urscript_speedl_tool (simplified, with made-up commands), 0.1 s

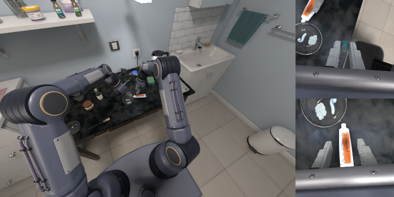R -89 619 573, -33 94 -8, -22 0 98, 47. L -126 517 442, 47 88 8, 59 -25 -76, 16. Camera 705, 0 79 62, 100 0 0

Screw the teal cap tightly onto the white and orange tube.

right: speedl(in_tool([0.000, 0.000, 0.000, 0.00, 0.00, 0.00]), a=5)
right: rq_move(147)
left: speedl(in_tool([-0.028, -0.010, -0.048, -0.07, 0.13, -0.73]), a=5)
left: rq_move(234)
